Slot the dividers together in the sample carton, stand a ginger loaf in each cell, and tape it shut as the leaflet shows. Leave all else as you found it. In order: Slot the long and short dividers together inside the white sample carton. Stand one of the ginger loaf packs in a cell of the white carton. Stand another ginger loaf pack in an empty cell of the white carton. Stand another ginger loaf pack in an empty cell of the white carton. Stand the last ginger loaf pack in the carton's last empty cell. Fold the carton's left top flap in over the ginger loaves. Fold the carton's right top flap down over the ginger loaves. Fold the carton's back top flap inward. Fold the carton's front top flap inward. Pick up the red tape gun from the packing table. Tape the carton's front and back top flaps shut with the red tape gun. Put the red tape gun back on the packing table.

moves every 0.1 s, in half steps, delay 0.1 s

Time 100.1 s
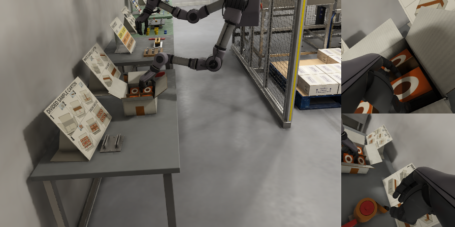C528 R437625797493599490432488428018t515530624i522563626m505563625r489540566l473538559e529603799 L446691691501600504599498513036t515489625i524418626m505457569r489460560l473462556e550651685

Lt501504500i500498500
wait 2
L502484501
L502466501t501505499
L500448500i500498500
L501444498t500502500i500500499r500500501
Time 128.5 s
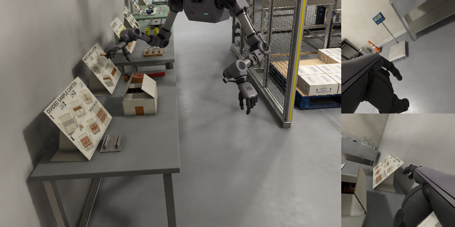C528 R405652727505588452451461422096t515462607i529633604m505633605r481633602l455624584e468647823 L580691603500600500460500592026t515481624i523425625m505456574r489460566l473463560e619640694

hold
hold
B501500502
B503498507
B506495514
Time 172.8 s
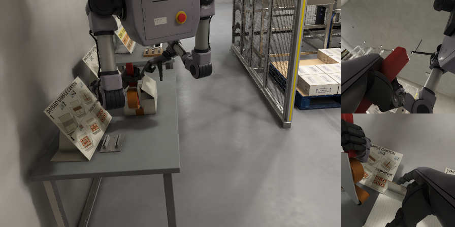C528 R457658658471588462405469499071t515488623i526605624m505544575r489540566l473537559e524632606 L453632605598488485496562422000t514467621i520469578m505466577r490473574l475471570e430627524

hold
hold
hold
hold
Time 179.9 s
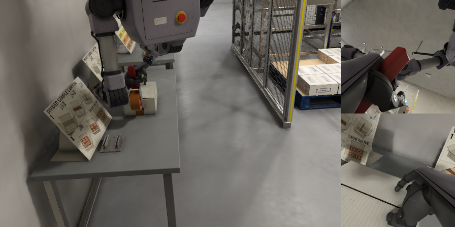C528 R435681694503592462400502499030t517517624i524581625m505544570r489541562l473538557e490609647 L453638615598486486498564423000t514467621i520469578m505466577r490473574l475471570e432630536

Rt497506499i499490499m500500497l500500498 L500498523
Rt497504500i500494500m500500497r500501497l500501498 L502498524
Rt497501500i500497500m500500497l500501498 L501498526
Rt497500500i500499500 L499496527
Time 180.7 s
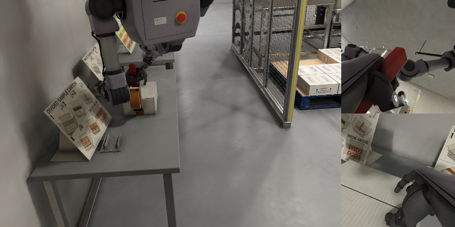C528 R435681694503593462400503499031t519516624i523579625m505544566r488542558l473539553e490608648 L453638624598486487498561421000t515467621i520469578m505467576r490473573l475472569e432631543

Rt496496501m500500503r500500503l500499503 L500496503t498499500l500500494
Rm500500503 L501496508
Ri500503500r500500502l500500502 L501498516
Rm500500502r500499502
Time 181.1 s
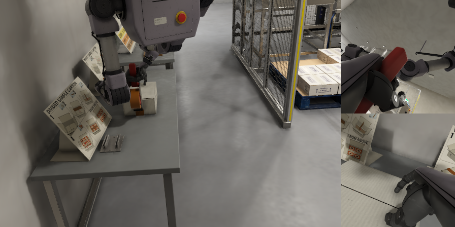C528 R434681694503593462400503499030t519516624i523578625m505544570r489541562l473538557e490608648 L453638624598485487499561420000t515467621i520469578m505467576r490473573l475472568e432631543

L500496507
Rm500500501
Rr500500501
L500494503
Rm500500501l500500501 L499482502512502501500
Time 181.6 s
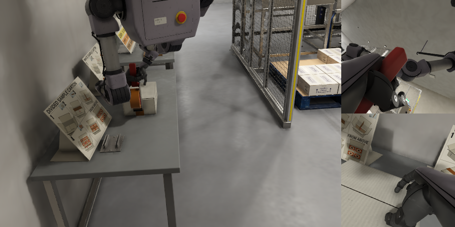C528 R435681694503593462400503499030t519516624i523579625m505544572r489540564l473538558e490608648 L453639626598485487499560420000t515467621i520469578m505467576r490473573l475473568e432631544

Rt496495500 L499466502
L499456502
L499452502512502501500
L498456499510502500500
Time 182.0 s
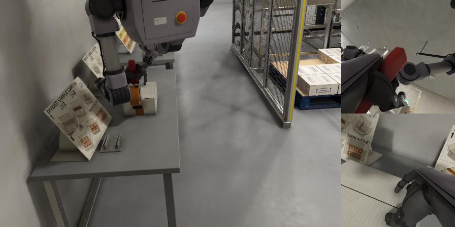C528 R434681694503593462400503499030t519516624i523578625m505544573r489540565l473538559e490608648 L453633626598485488499560420000t515467621i520469578m505467576r490473573l475473568e433631542

L500460497507502500500
L498464499503502502500
L499464502499502502500
L500470510497502500500
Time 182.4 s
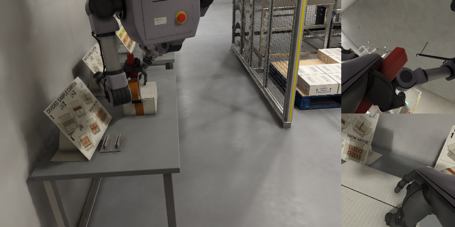C528 R434681694503592462400503499030t519516624i523578625m505544573r489540565l473538559e490608648 L452625625598484488499558419000t514467621i520469578m505467576r490473573l475472568e433631539

L501476516494502501500
L500484523492500501500
L501492528489500502500
L501494531489500502500
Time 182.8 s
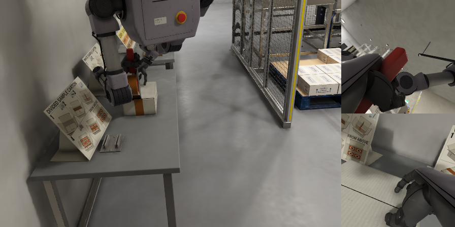C528 R434681694503592462400503499030t519516624i523578625m505544573r489540565l473538559e490608648 L452620629598483488499554416000t514467621i520469578m505467576r490473573l475472568e434631541

L501494531489500502500
L501502526490500503500
L500510523492500501500
L501518518494498501500
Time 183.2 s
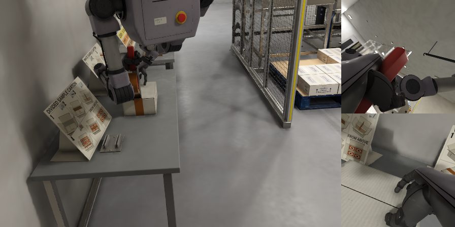C528 R434681694503592462400503499030t519516624i523578625m505544573r489540565l473538559e490608648 L452619636598482489498547412000t514467621i520469578m505467576r490473573l475472568e435631547

L501522516493498502500
L501522508
hold
hold
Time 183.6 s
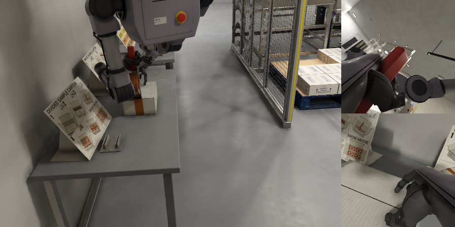C528 R434681694503592462400503499030t519516624i523578625m505544573r489540565l473538559e490608648 L452620640598484490498544410000t514467621i520468578m505467576r490473573l475472569e436631549

hold
R508498493 L500510500501502496500
R508476493 L499502504
R502454497 L499502504
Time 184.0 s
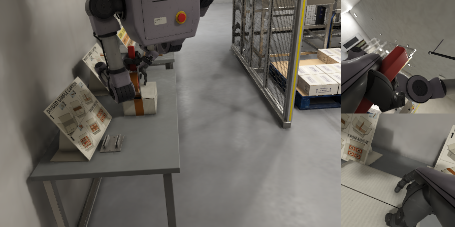C528 R435681694503592462400503499033t517514624i524580625m505544573r489540565l473538559e490609647 L452620640598484491498543410000t514467621i520468578m505467576r490473573l475472569e436631549

R499444502t500498500i500502500m500500501r500500501l500499501
R500446500
R501452498t500499500i500501500
R500470500
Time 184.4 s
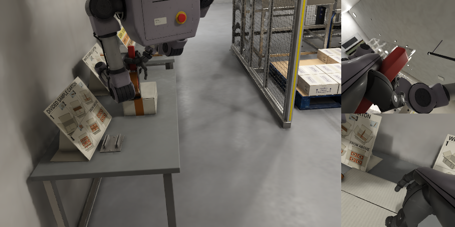C528 R435670693503593463400503499037t515511624i524582625m505544574r489540565l473537559e491613643 L452620641598483490498544410000t514467621i520469578m505467576r490473573l475472568e436631551

hold
hold
hold
hold
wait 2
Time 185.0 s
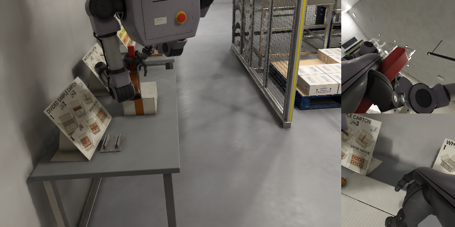C528 R435666693503593462400503499038t515510624i524582625m505544574r489540566l473537560e491613642 L452620641598483490498544410000t514467621i520469578m505467576r490473573l475472568e436631551

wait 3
L501504496 B501500498
L499504492500498497500 B503500496
L498504489 B504500494
L498504486498498499500 B505500493
L499504482498496499500 B507500491
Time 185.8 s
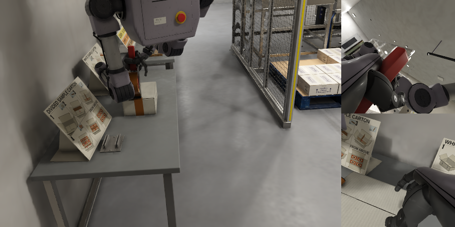C528 R436666695503593462400503500038t515510624i524582625m505544574r489540566l473537560e491613643 L452620641598483490498544410000t514467621i520469578m505467576r490473573l475472568e435631550

L499504479498496499500 B508501489
L497504478498496499500 B509501487
L496504472500494497500 B511501485
L496504469498492496500 B512501484
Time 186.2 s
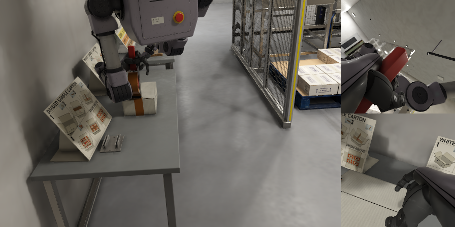C528 R439666699501593462400503503038t515510624i524582625m505544574r489540566l473537560e492613645 L452620641598483490498544410000t514467621i520469578m505467576r490472573l475472568e432631549

L495504471497494498500 B512501483
L495504466498494499500 B513501482
L495504464498492499500 B514501480
L495504464498492499500 B515501479
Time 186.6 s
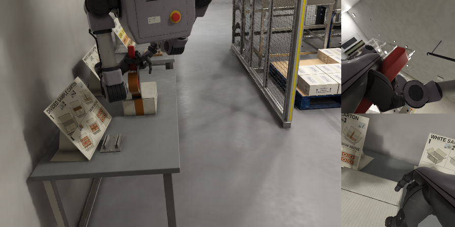C528 R443666705499593462400503509038t515510624i524582625m505544574r489540566l473537560e493613649 L452620640598483490498544410000t514467621i520469578m505467576r490472573l475472568e427630548

L495504461498492499500 B516501478
L495504461498490499500 B516501478
L496504459498490499500 B516501478
L494504458498492499500 B517501477
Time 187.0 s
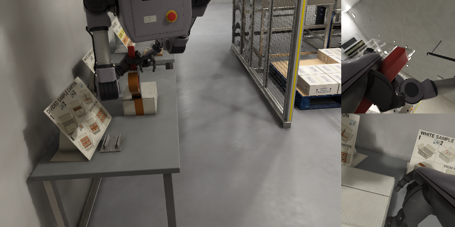C528 R449666714497593462401503515038t515510624i524582625m505544574r489540566l473537560e495613654 L452620641598483490499544410000t514467621i520469578m505467576r490472573l475472568e420627547

L493504460498492499500 B517501477
L494504458497492498500 B517501477
L494504458497490498500 B516501477
L494504458498490499500 B516501477
